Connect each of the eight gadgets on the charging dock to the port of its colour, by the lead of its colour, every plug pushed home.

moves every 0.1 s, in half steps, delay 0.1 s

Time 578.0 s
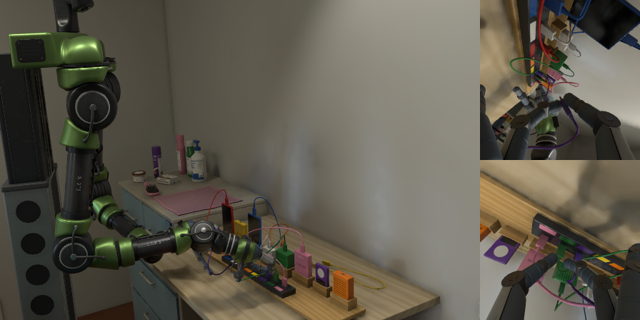C512 R511662604556574537420537547050t500489645i512601631m488511647e384621564 L476649637596516477525415546050t500514645i512397628m488497643e361620696

hold
hold
hold
R508502509
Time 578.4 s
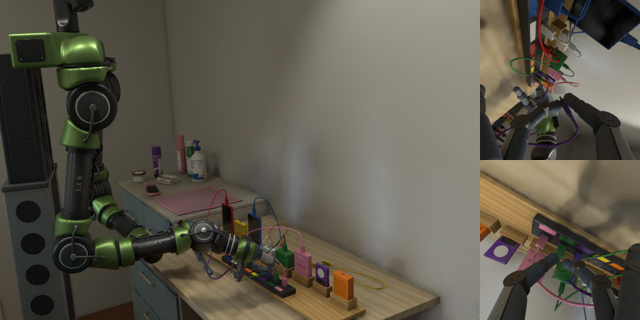C512 R511662604556574537420537547049t500489646i512601631m488510647e384621564 L476649637596516477525415546050t500514645i512397628m488497643e361620696

R515506518
R522508523
R521506519
R516504511
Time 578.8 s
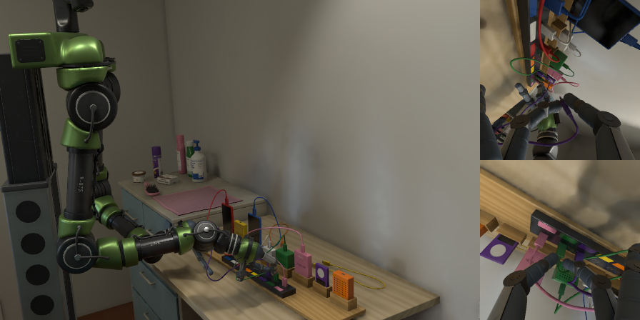C512 R513663606556574537420537547049t500489646i512601631m488510647e388622565 L476649637596516477525415546050t500514645i512397628m488497643e361620696

R511502506
R506504501
R504506497
R503510495
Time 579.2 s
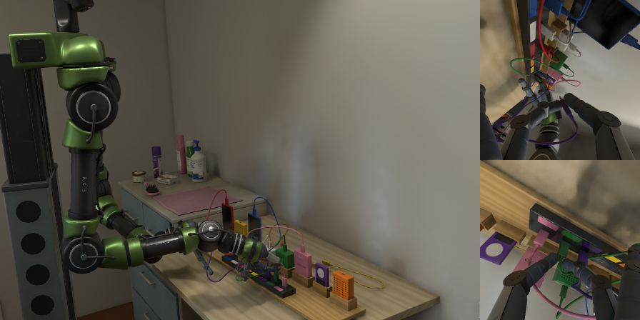C512 R515664608556574537420537547048t500489646i512601631m488509646e389622566 L476649637596516477525415546050t500514645i512397628m488497643e361620696

R502512498m500501501
R500514498m500504503
R498514498m500508505
R498514498t500500499m500513506
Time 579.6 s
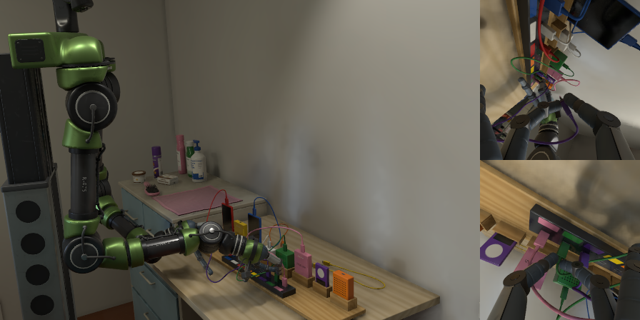C512 R516665608556574537420537547047t500489646i512601631m488505645e390622566 L475649637596516477525415546050t500514645i512397628m488497643e361620696

R500516498t500501499m500517506
Rm500522507
Rt500502499m500525506
R499508496
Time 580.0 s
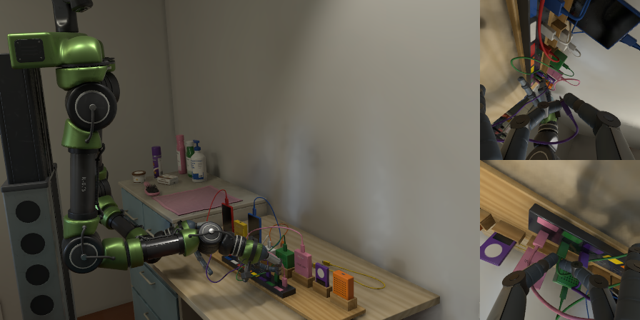C512 R516664608557573538420538547047t500489645i512601631m488506646e390622566 L475649637596516477525415546050t500514645i512397628m488497643e361620696

R499500496t500501500m500525506
R495496497t500500501m500525506
R491494495t500499501
R482494491m500519505
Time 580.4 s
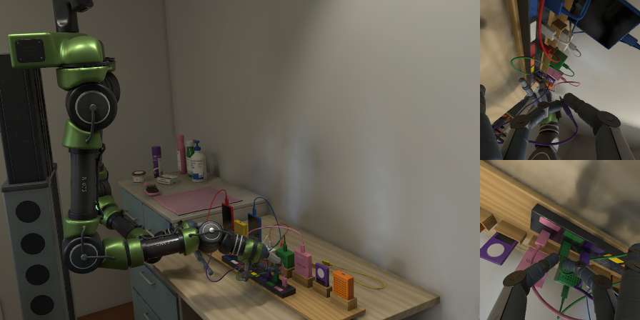C512 R516664607556574537420537547053t500490645i512601631m488519649e389622565 L476649637596516477525415546050t500514645i512397628m488497643e361620696

R479488483m500493499
R479490471m500480495
R486492462
R501494455
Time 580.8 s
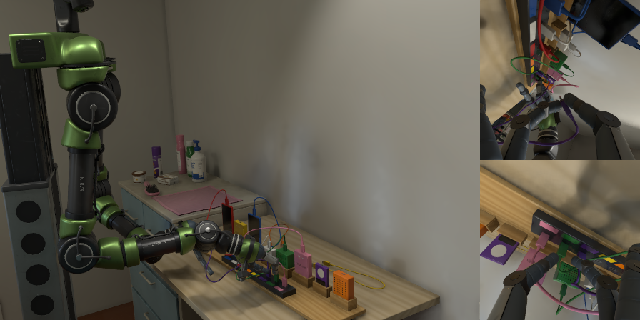C512 R513663604556574537420537547052t500490645i512601631m488516649e385621565 L476649637596516477525415546050t500514645i512397628m488497643e361620696

R512498453
R520500462
R518500473
R511500484
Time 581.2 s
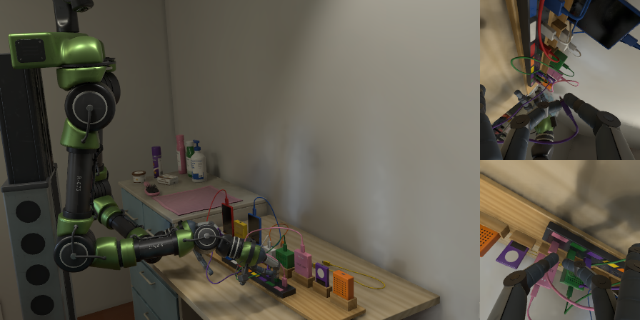C512 R515662597556574537420537547048t500490645i512600631m488510647e385621567 L476649637596516477525415546050t500514645i512397628m488497643e361620696

hold
hold
hold
hold
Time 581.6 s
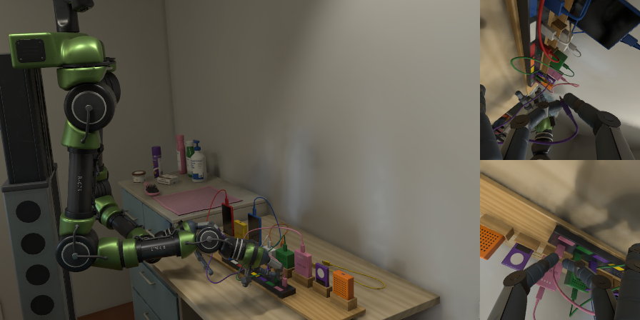C512 R516662595556574537420537547048t500490645i512600631m488510647e386621568 L476649637596516477525415546050t500514645i512397628m488497643e361620696

R509502507
R520506511
R527506514
R523506514
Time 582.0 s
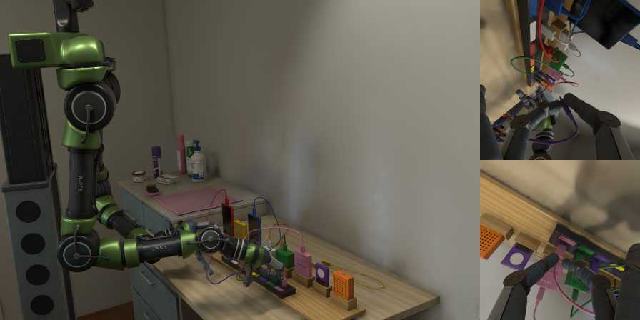C512 R518663596556574537420537547048t500490645i512601631m488510647e389622568 L476649637596516477525415546050t500514645i512397628m488497643e361620696

R518504513
R512504508
R507504503
R502506502m500501501
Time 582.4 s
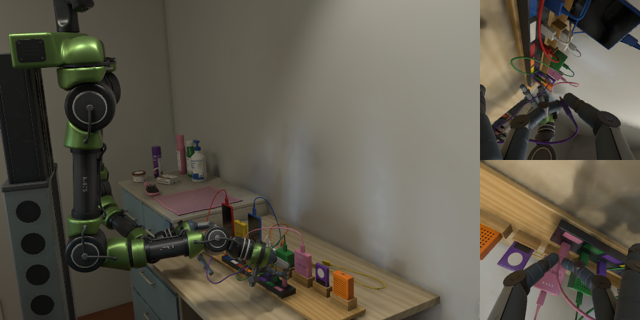C512 R521664598556574537420537547048t500490645i512601631m488509646e392622568 L476649637596516477525415546050t500514645i512397628m488497643e361620696

R502510500m500503502
R502512500m500504502
R500514498m500507503
R500516498m500510504
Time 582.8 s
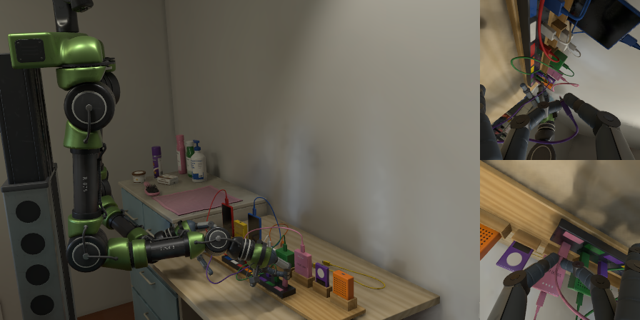C512 R521664599556574537420537547047t500490645i512601631m488507645e392622568 L475649637596516477525415546050t500514645i512397628m488497643e361620696

R500518498m500513505
Rm500515506
R501518496m500517506
R501516496m500519506
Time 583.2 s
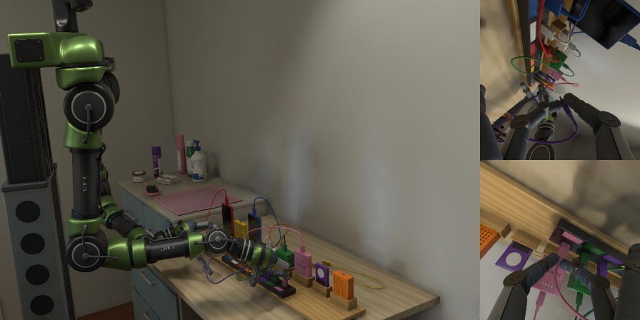C512 R521664599557573538420538547047t500490645i512601631m488506645e392622568 L475649637596516477525415546050t500514645i512397628m488497643e361620696

R501510496m500520506
R499502496m500522506
R497498494m500522506
R493494493
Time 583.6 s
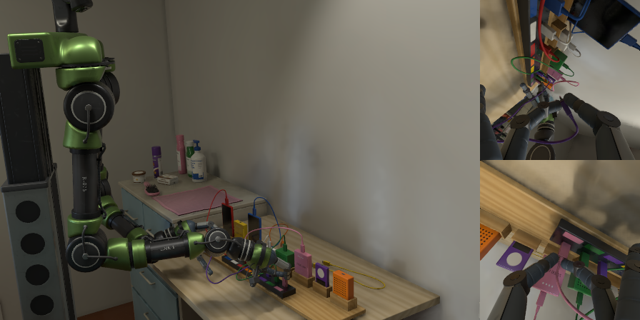C512 R521664598556574537420537547049t500490645i512601631m488510646e392622568 L475649637596516477525415546050t500514645i512397628m488497643e361620696

R484494490
R473494486m500512504
R464486480m500496500
R453482475m500486497
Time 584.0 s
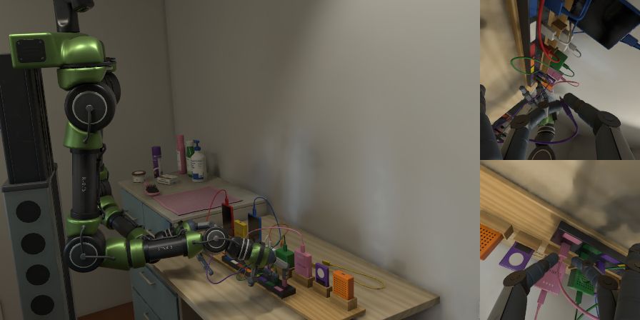C512 R519663597556574537420537547057t500490645i512601631m488526651e388622568 L476649637596516477525415546050t500514645i512397628m488497643e361620696

R447478472m500486496
R445478473m500490497
R449480476m500495498
R460484480
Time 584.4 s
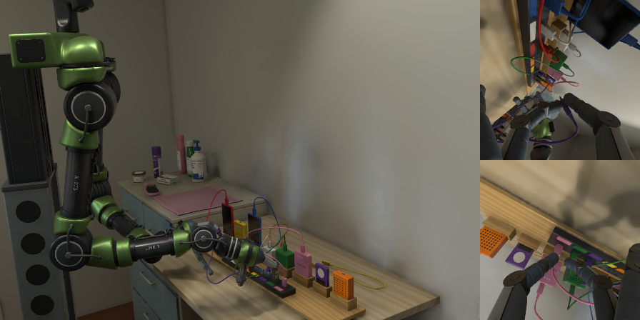C512 R510660592556574537420537547049t500490645i512601631m488511648e378620567 L476649637596516477525415546050t500514645i512397628m488497643e361620696

R474490488
hold
hold
R500498500
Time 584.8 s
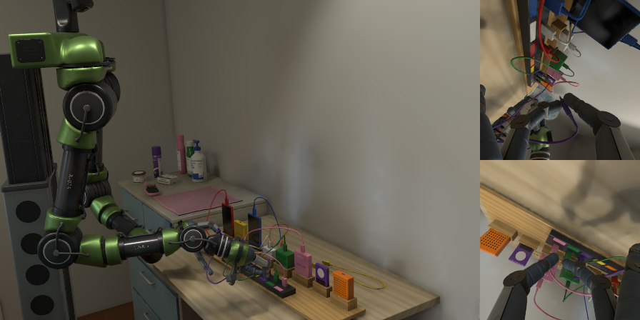C512 R506658590556574537420537547049t500490645i512601631m488510647e375619567 L476649637596516477525415546050t500514645i512397628m488497643e361620696

hold
hold
Rt500488500m500511500
hold
hold
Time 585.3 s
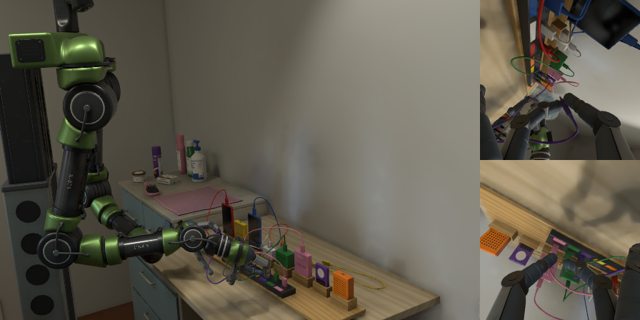C512 R506658590556574537420537547060t500481646i512601631m488517647e375619567 L476649637596516477525415546050t500514645i512397628m488497643e361620696

hold
hold
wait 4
R486484490492500503500 L489486486501504504500
R472464478485500509500 L478474467503510508500
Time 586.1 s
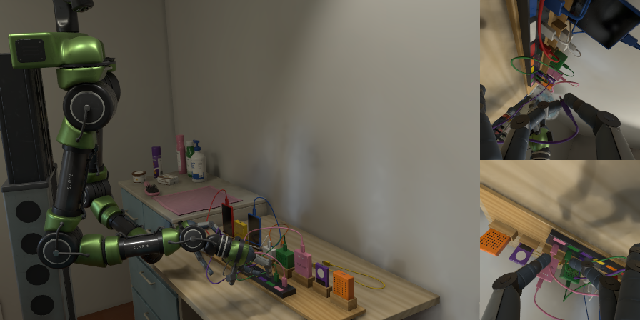C512 R506657590556575536420537547066t500478646i512601631m488521647e375619567 L475649636596516477525415546050t500514645i512397628m488497643e361620696

R452442469475498518500 L461470440506520513500
R442428467472496529500 L454476417509526519500
R444422481485494541500 L465476411512522520500
R457424497502494548500 L488476415514514522500
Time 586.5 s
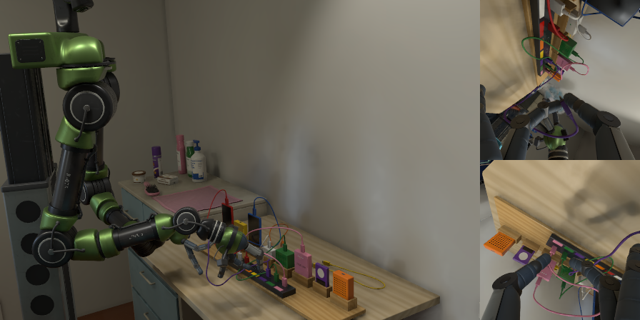C512 R497647585544586526414531541066t500478646i512601630m488521647e373618567 L469645624591527467539416538050t500514645i512397628m488497643e362619701

R476424504521496553500 L522476425509506529500
R490424504531500552500 L551478431500502536500
R491418493525506542500 L568484424481506544500
R486418490512508533500 L575490414461510547500
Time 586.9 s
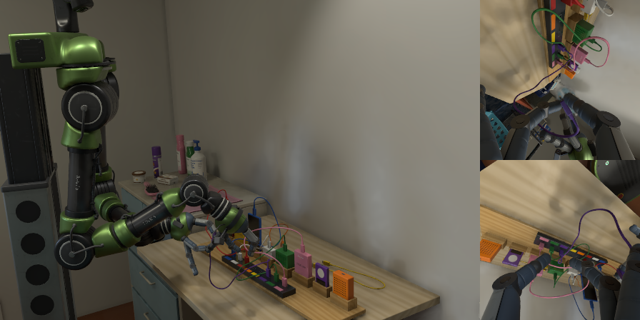C512 R493634585518591538410500543066t500478646i512601630m488521647e390622571 L475642611583544465555425536050t500514645i512397628m488497643e368622693

R480424499499504520500 L576488418446510541500
R480438513492500512500 L572484431443508534500
R486464527493496505500 L558482458453504522500
R495486529494494501500 L541484477468502514500
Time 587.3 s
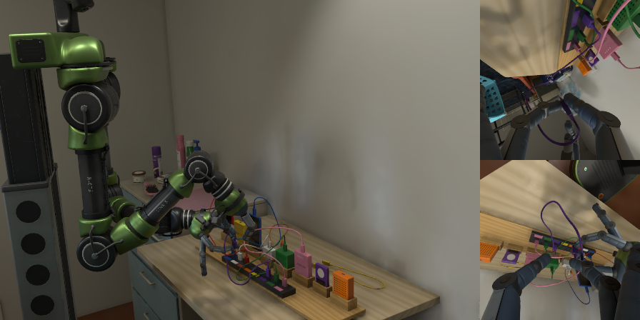C512 R490623586510593536411493544066t500478646i512601630m488521647e400623571 L488640598570547446571452551050t500514645i512397628m488497643e376623682

R500500522 L521492492483500507500
L508494497
hold
hold
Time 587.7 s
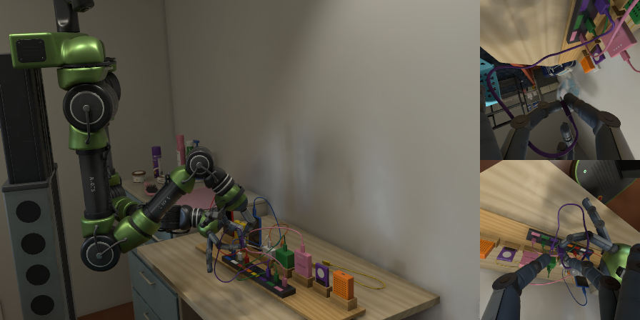C512 R490623589510593535410494542066t500478646i512601630m488521647e401623571 L490639597569545443573459555050t500514645i512397628m488497643e378623680

hold
hold
hold
hold
hold
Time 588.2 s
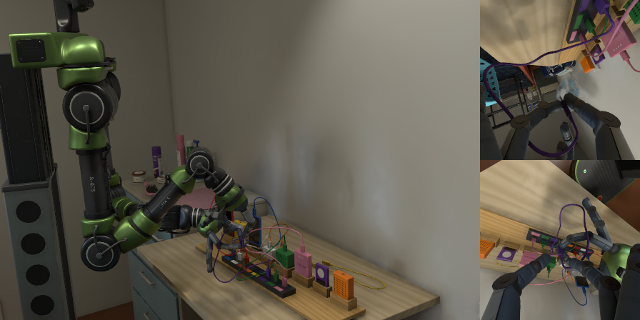C512 R490623589510593535410493542066t500478646i512602630m488521647e401623571 L491639597569545443573459555050t500514645i512397628m488497643e378623680

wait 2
R499510506492494491500
R500522512487490484500
R501530516482488477500
R501530516484488476500 L498498500
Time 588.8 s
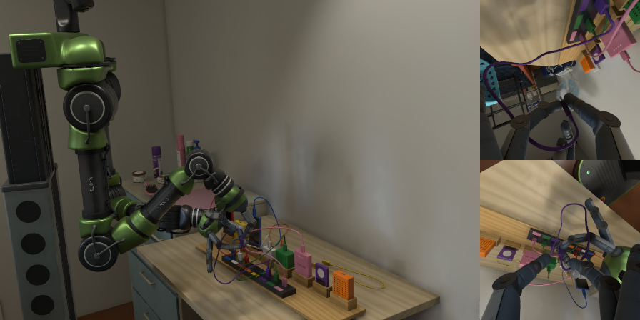C512 R491626590514594531408500539066t500478646i512602630m488521647e396623570 L491639597569545443573459555050t500514645i512397628m488497643e378623680

R501526516484488476500
R499524516487490480500
R501522516489494486500
R501518516
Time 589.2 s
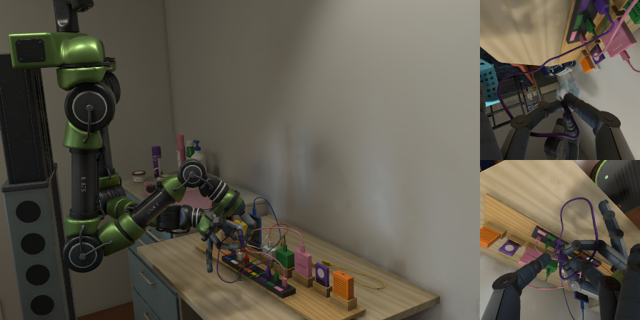C512 R491630592523594525407514533066t500478646i512602630m488521647e389622568 L491639597569545443573459555050t500514645i512397628m488497643e378623680

R500512510
hold
hold
hold
